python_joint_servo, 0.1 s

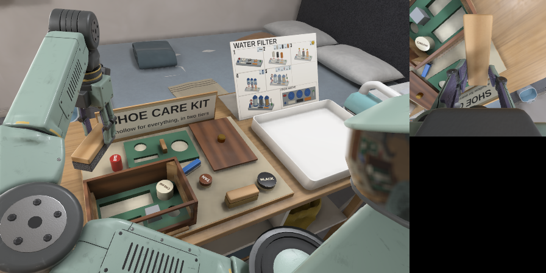R joints -57 115 75 83 68 106 13, 738 100 1035, 1 3 -100, 71 70 3, 43. Torso joints 590. Base. Camera 201 199 1458, 59 -48 -65, -59 -81 6
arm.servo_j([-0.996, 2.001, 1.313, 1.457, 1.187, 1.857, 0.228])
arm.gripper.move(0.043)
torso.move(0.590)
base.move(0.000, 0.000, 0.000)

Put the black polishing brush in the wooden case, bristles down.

arm.servo_j([-1.044, 1.995, 1.261, 1.546, 1.179, 1.869, 0.339])
arm.gripper.move(0.035)
